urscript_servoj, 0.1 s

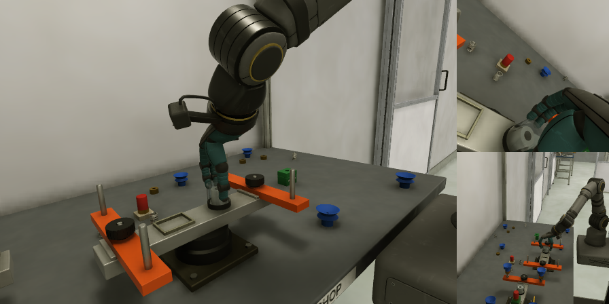R joints -44 14 13 111 -48 56 103, 370 283 99, -1 0 -100, 95 -32 -1, 43, tips 13 11 105, 18 67 105, 3 67 105. Torso joints 519. Base. Camera 58 506 247, 76 -61 -23, -63 -77 -6
servoj([-0.7700, 0.2387, 0.2197, 1.9422, -0.8417, 0.9721, 1.7961])
rq_move(118)
set_thumb([0.013, 0.011, 0.105])
set_index([0.018, 0.067, 0.105])
set_middle([0.003, 0.067, 0.105])
set_torso([0.519])
set_base([0.000, 0.000, 0.0000])

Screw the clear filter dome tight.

servoj([-0.6446, 0.0810, 0.2233, 2.1375, -0.8141, 0.5322, 1.2691])
set_thumb([0.012, 0.011, 0.105])
set_index([0.017, 0.067, 0.105])
